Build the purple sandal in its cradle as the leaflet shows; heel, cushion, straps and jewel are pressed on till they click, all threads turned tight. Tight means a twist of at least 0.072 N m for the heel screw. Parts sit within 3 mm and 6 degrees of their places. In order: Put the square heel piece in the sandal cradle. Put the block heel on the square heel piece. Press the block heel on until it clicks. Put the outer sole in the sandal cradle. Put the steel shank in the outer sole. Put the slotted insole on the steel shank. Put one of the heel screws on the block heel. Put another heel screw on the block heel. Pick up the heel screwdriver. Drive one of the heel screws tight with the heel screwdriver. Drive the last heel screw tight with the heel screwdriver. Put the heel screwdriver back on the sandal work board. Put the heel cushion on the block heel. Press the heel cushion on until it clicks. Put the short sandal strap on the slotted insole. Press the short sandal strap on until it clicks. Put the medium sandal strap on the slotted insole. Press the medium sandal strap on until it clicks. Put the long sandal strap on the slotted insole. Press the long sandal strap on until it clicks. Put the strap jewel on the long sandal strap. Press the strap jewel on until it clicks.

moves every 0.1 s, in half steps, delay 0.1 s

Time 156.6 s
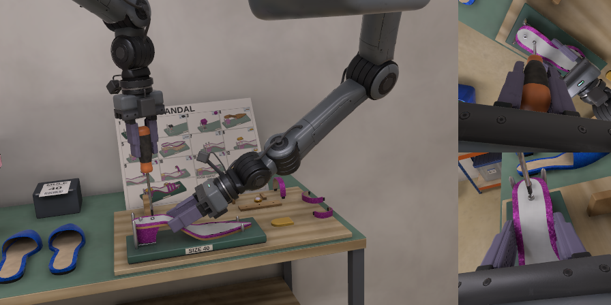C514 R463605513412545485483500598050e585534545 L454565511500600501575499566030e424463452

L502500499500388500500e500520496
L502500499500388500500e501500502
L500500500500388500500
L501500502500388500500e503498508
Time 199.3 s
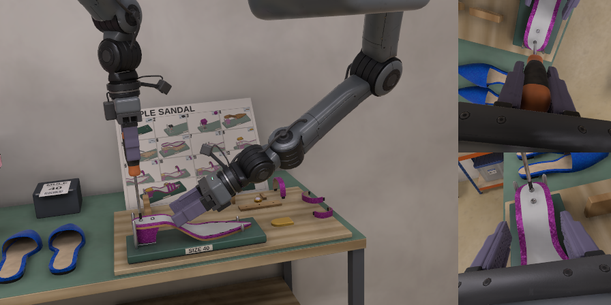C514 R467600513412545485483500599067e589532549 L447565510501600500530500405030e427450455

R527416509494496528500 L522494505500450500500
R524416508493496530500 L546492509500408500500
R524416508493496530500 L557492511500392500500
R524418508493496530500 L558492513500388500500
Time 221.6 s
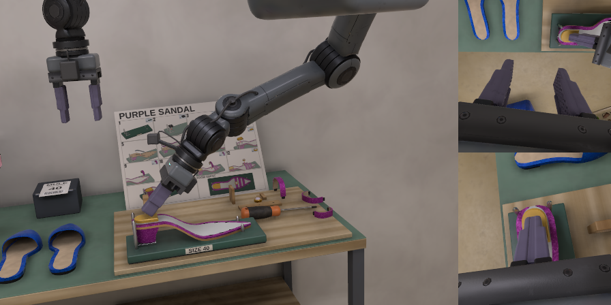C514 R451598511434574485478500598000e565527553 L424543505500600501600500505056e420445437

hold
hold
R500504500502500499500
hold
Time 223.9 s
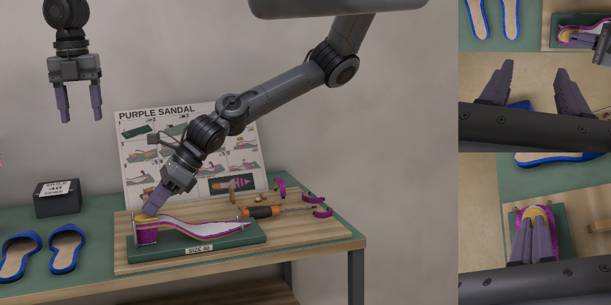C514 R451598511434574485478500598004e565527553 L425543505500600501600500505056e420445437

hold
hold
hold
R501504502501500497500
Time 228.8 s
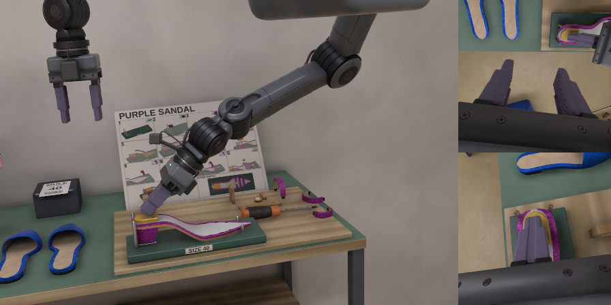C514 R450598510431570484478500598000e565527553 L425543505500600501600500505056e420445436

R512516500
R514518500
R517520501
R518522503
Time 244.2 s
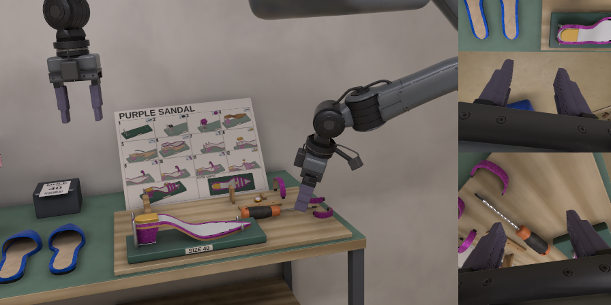C514 R543606536474594523465513407082e640522504 L425543505500600501600500505056e420445436

R560512516490572511500
R547510515493558507500
R532508510496540505500
R520504506498524504500
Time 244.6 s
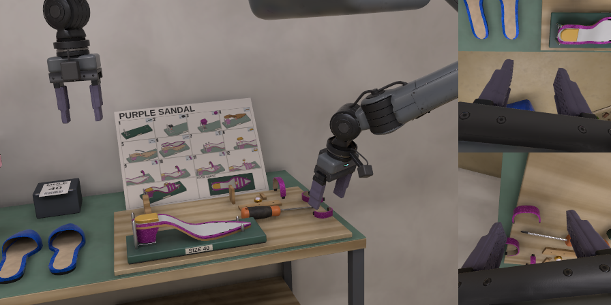C514 R557608540481594528420502440082e641519488 L425543505500600501600500505056e420445437

R511502502
R503500501500502500500
hold
hold
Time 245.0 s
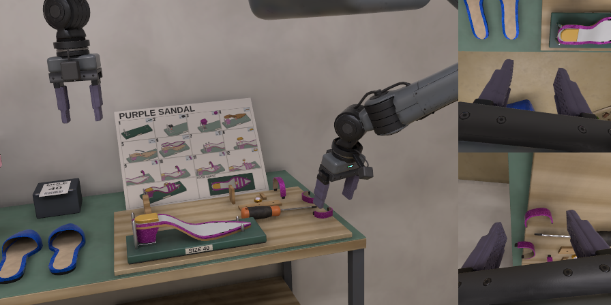C514 R560609540483594529414500449082e640519484 L425543505500600501600500505056e420445437

R498500501
hold
R498500501
hold
hold
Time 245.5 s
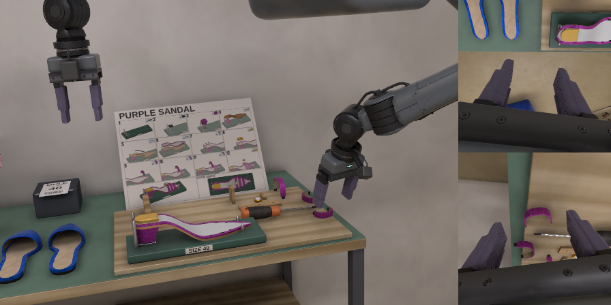C514 R559609541483594529414500449082e640519485 L425543505500600501600500505056e420445437

hold
R496516505500502500478
R490532511500504500500
R487536513
R490534514500502500500
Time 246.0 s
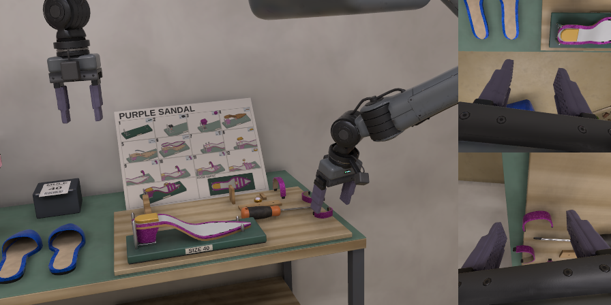C514 R558614542484594530413500451082e638521485 L425543505500600501600500505056e420445437

R494528509
R496520505
R498512501
hold
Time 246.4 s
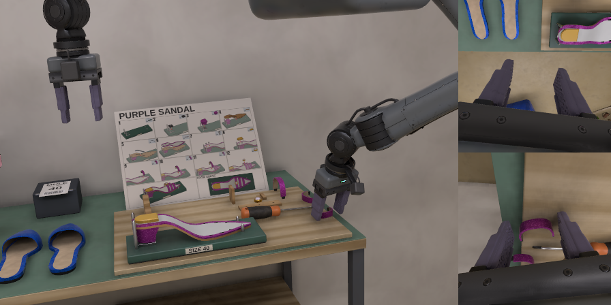C514 R556619544484594530413500451060e634525487 L425543505500600501600500505056e420445437

R500500500
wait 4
R502500499
hold
hold
hold
R500500500500502500497
hold
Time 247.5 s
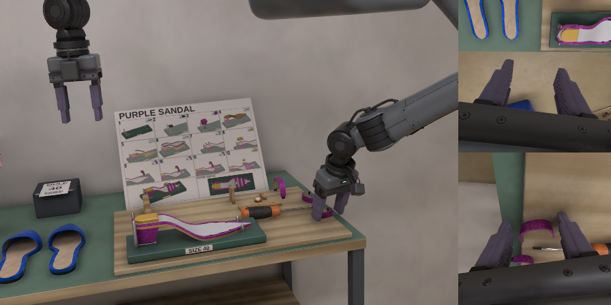C514 R557619544484594530413500451060e634525486 L425543505500600501600500505056e420445437

hold
hold
hold
R500500500500500500497
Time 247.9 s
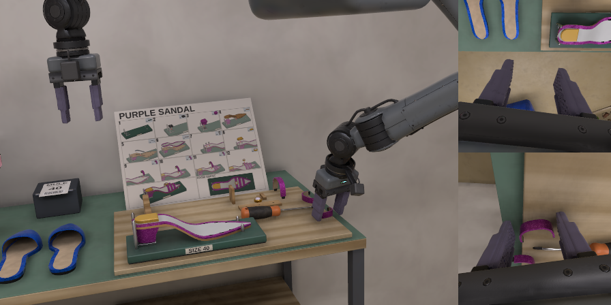C514 R557619544484594530412500452057e634525486 L425543505500600501600500505056e420445437

hold
R500500500500500500497
hold
R500500500500500500497
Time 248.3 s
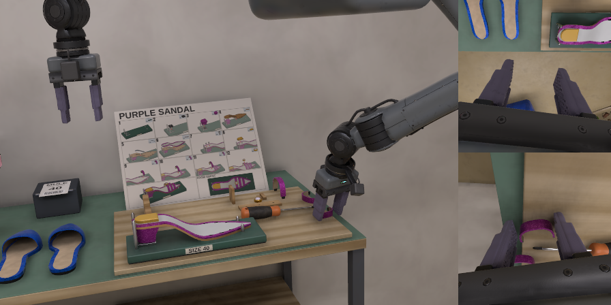C514 R557619544484594530412500452051e634525486 L425543505500600501600500505056e420445437

hold
R501500502500500500497
hold
R500500500500498500497
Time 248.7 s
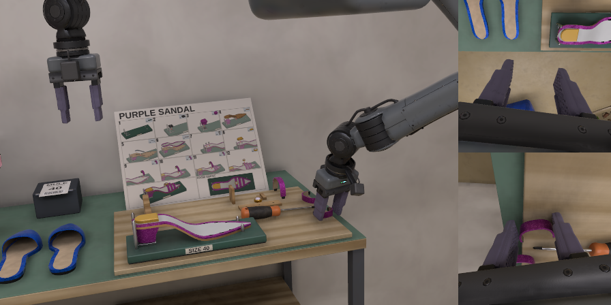C514 R557619544484594530412500452047e634525486 L425543505500600501600500505056e420445437

hold
R500500500500500500500
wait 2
R496474498498504504500
R487450494494510509500
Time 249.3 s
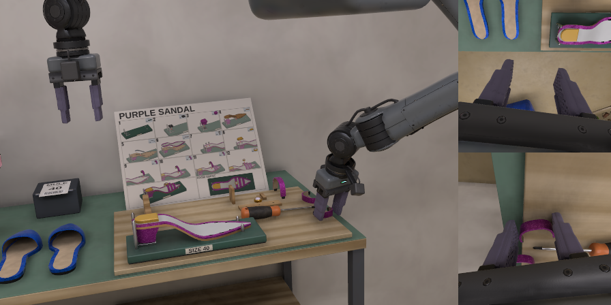C514 R557619544484594530412500452046e634525486 L425543505500600501600500505056e420445437

R469452489483524522500
R450466482473538536500
R436474474464548544500e437518434
R428476472458554550500e427522449
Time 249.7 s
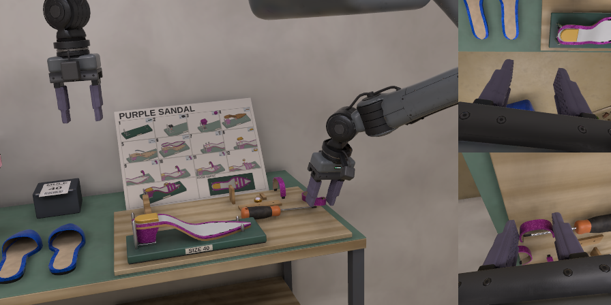C514 R550610541473594522407480469046e630524476 L425543505500600501600500505056e420445437

R425478472451556550500e427526471
R424482470443554545500
R422482471440550543500
R424482470436548541500
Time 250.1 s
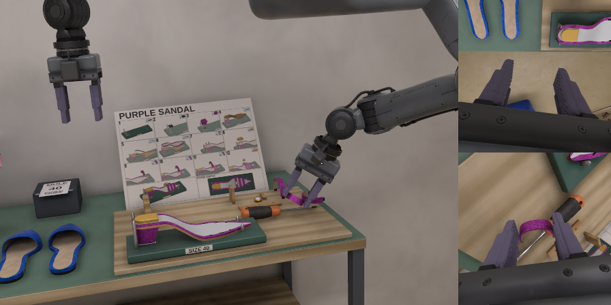C514 R534605535446584507419446522046e614530468 L425543505500600501600500505056e420445437

R426486469430544539500
R425488472428540536500e465526534
R428490472425536531500e475524542
R433494473423530528500e469524541
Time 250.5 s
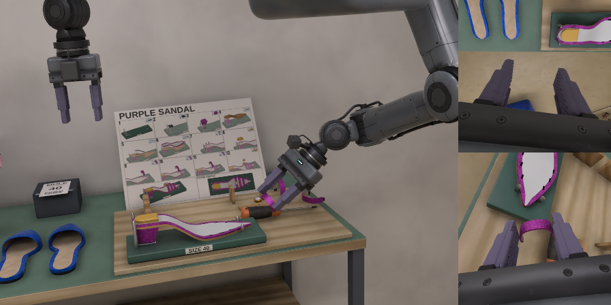C514 R517602529423563491452452573046e603536472 L425543505500600501600500505056e420445437

R441498478432524524500e477520543
R452502483445518518500e482514535
R471504488461512513500
R480502491477506508500
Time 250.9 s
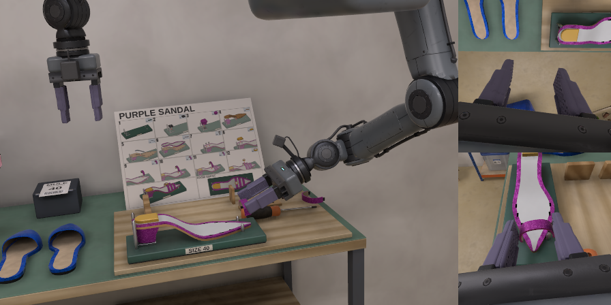C514 R504601524410540480474490596046e597540481 L425543505500600501600500505056e420445437

R491502496488504503500
hold
hold
hold
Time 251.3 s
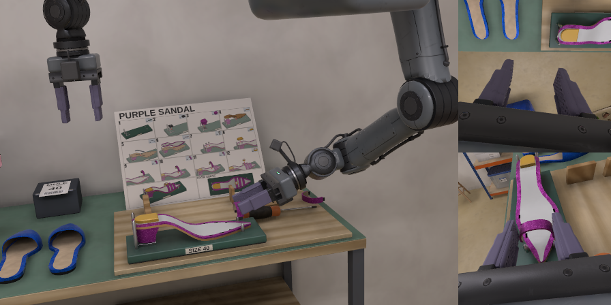C514 R501602523408534479478501598046e595541482 L425543505500600501600500505056e420445437

R482508497500498500500
R465516494499498498500
R468520494
R483522496
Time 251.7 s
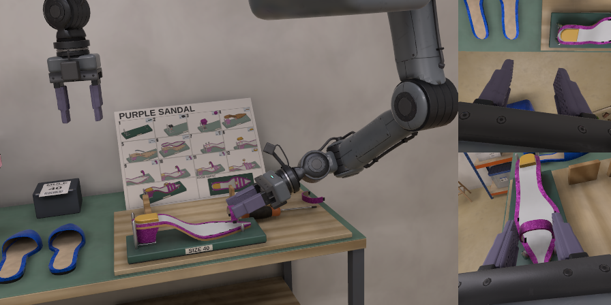C514 R496604522409534478477501597046e593541484 L425543505500600501600500505056e420445437

R497514499
R498504501498500501500
R500500500
hold
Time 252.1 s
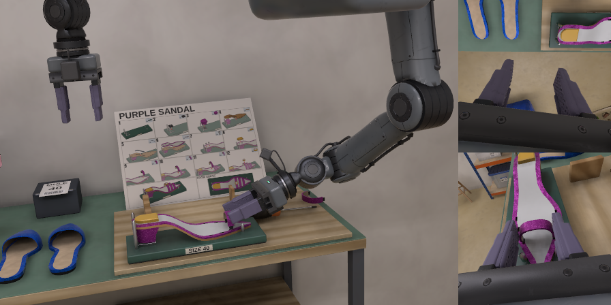C514 R495606522408534478477502597046e591542485 L425543505500600501600500505056e420445437

hold
R500502500501500497500
R500506500502500496500
R500508500
R500508500
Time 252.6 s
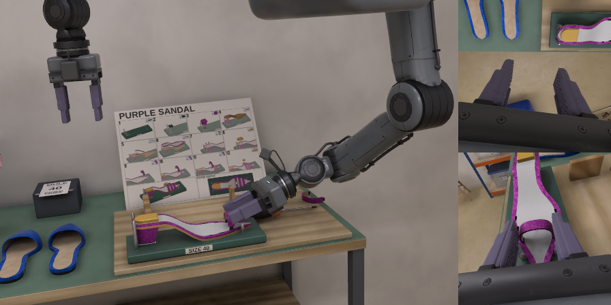C514 R495607522409535478477501597046e591542485 L425543505500600501600500505056e420445437

hold
hold
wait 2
R500502500500500500513
hold
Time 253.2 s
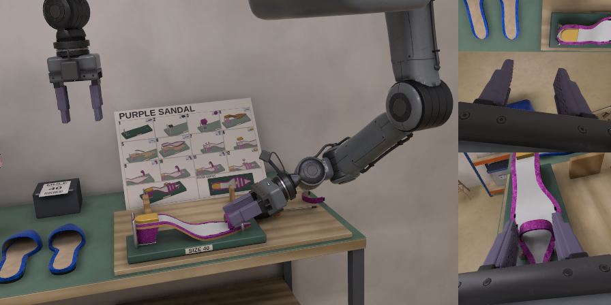C514 R495608522409535478477501597046e591542486 L425543505500600501600500505056e420445437

hold
hold
R500498500
R500486500
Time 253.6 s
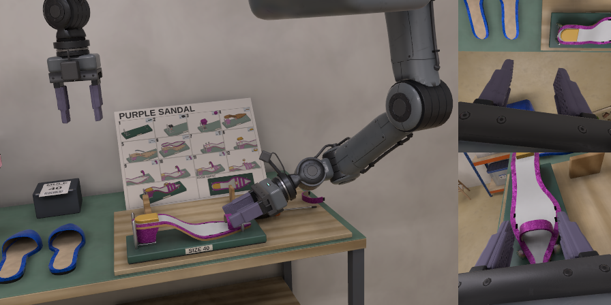C514 R495608522409535478477501597059e591542486 L425543505500600501600500505056e420445437

R500474500
R500472500
R500476500
R500486500
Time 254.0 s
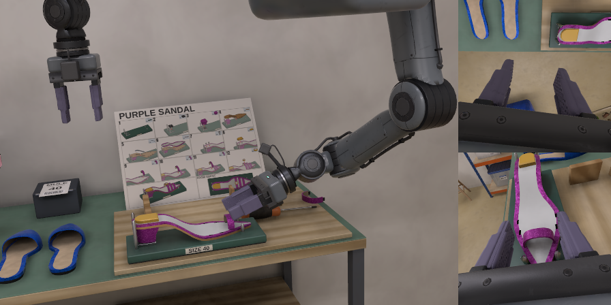C514 R495603522409536478477501597059e591542484 L425543505500600501600500505056e420445437

hold
hold
R497500499502500492460
R497500499505500485460
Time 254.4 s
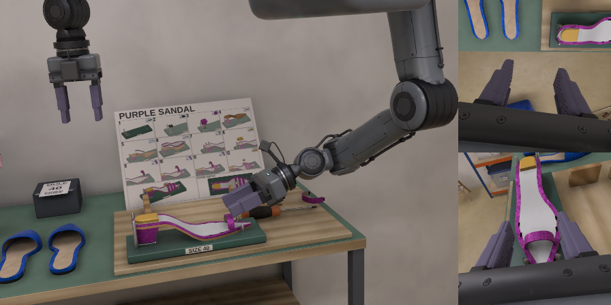C514 R495602522409536478477501597059e592541483 L425543505500600501600500505056e420445437

R497500499505500482460
R497500499504500481500
R496500500504500481500
R497502499505500482460
